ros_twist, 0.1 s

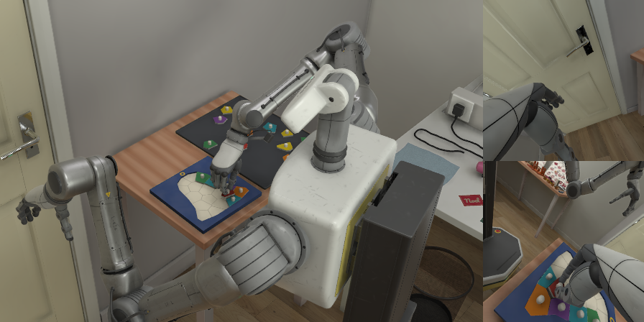R 459 -288 38, 0 0 -100, 9 100 0, 1, tips 16 37 134, 17 62 135, 7 47 77, -11 44 68. L 635 226 224, 0 0 -100, -100 0 0, 104, tips 9 10 133, 25 -112 135, 6 -113 135, -11 -113 131. Base. Camera -297 971 1341, 38 -68 -63, -86 -51 3

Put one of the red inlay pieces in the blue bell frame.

right_twist: {linear: {x: -0.001, y: -0.002, z: -0.019}, angular: {x: 0.00, y: 0.00, z: 0.00}}
right_gripper: {position: 0.000}
right_thumb: {thumb_x: 0.000, thumb_y: 0.000, thumb_z: 0.000}
right_index: {index_x: 0.000, index_y: 0.000, index_z: 0.000}
right_middle: {middle_x: 0.000, middle_y: 0.000, middle_z: 0.000}
right_ring: {ring_x: 0.000, ring_y: 0.000, ring_z: 0.000}
left_twist: {linear: {x: 0.000, y: 0.000, z: 0.000}, angular: {x: 0.00, y: 0.00, z: 0.00}}
left_gripper: {position: 0.104}
left_thumb: {thumb_x: 0.000, thumb_y: 0.000, thumb_z: 0.000}
left_index: {index_x: 0.000, index_y: 0.000, index_z: 0.000}
left_middle: {middle_x: 0.000, middle_y: 0.000, middle_z: 0.000}
left_ring: {ring_x: 0.000, ring_y: 0.000, ring_z: 0.000}
cmd_vel: {linear: {x: 0.000, y: 0.000}, angular: {z: 0.00}}
